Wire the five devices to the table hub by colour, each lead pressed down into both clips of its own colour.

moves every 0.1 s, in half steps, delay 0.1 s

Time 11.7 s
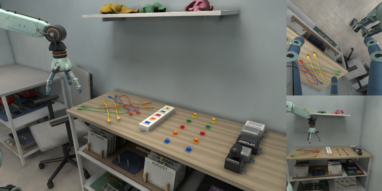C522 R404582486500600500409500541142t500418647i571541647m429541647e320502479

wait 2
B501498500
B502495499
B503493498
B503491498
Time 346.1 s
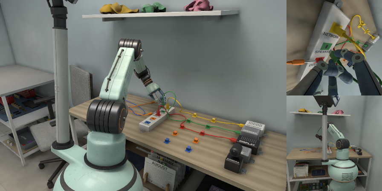C522 R525635548551575459559434453022t500529602i513501645m486502645e483542502

R500506500501498504500
R500514500504498505500
R501514497
R501512497
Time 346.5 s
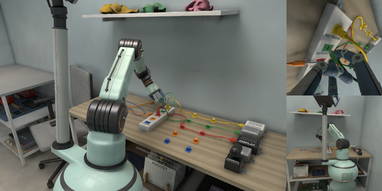C522 R525637548550577460561436453022t500529602i513501645m486502645e484542501

R500512500
R500512500
R500512500
R500510500
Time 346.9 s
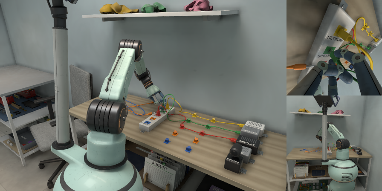C522 R525640548550577460561436452022t500529602i513501645m486502645e484543502

R500506500
R500504500
hold
hold
R500504500500504500500
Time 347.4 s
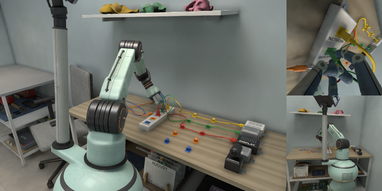C522 R525641548550577460561436452022t500529602i513502645m486502645e484543502

R500506500500506500500
R500506500500506500500
R500506500
R500506500501494502500
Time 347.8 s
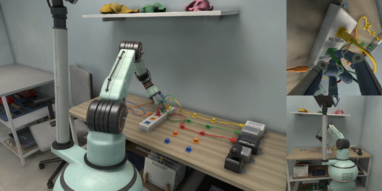C522 R525641548548577459559436450022t500529602i513502646m486503645e484545503

R499508498499488503500
R499508498500490500500
R500508500500494500500
R500508500500500500500
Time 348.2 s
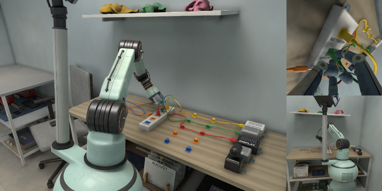C522 R525642548551577462562436454022t500529602i513503646m486503645e484543502

R500510500498506501500
R503510501495506504500
R503510501492502507500
R503510501489500510500
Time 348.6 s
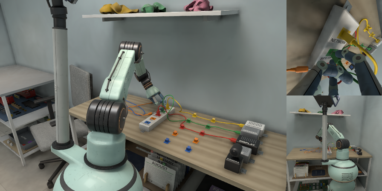C522 R525642548549577459562436454022t500529602i513504646m486504645e484545503

R503512501489500510500
R502510499
hold
R501510497503500497500
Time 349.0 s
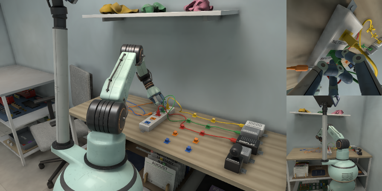C522 R525643548545577454565437458022t500529602i513504646m486504646e485549505

R499510496508500493500
R497510497516500490500
R497510497521500486500
R499508496517500488500
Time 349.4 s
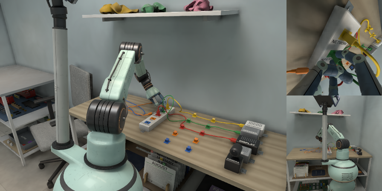C522 R525643548550577461561436453023t500529602i513505646m486505646e484546504

R499508496512500492500
R499508498508500497500
hold
R502508499497500503500
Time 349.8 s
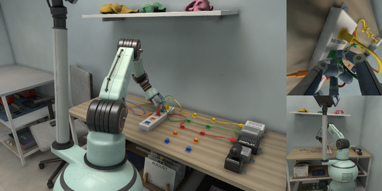C522 R525643548554577467558437448023t500529602i514505646m487506645e483542502

R503508501492500507500
R503508501488500508500
R503508501490500508500
R503508501494500506500
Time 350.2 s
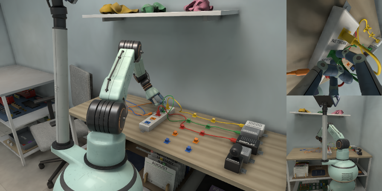C522 R525643548551577462560436452023t500529602i514505646m487505645e483544503

R502508499
hold
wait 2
R502506499
R502504499500500500500
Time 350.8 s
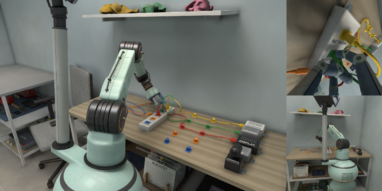C522 R525643548549577460561437453023t500529602i513505646m486505645e484545503

R504502499
hold
R502502499
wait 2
Ri501502499m499502499
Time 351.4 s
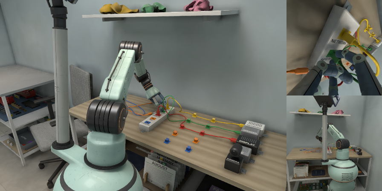C522 R525643548550577460561437453022t500529602i513504646m486504645e484545503

Ri511506499m489506499
Ri510506498m490506498
Ri511507499m489507499
Ri501503501m499502501
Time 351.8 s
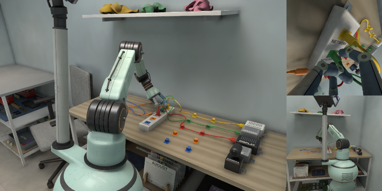C522 R525643548549577460561437453035t500529602i522509644m477509644e484545503

Ri497501502m504500502
Ri495499502m506499502
Ri496499501m505499501
Rm503500501
